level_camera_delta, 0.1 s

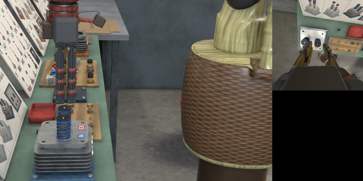R -152 358 962, -1 100 0, -28 0 96, 41. Camera 534, 2 34 94, 100 -5 0

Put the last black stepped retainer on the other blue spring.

R508451496500500500540
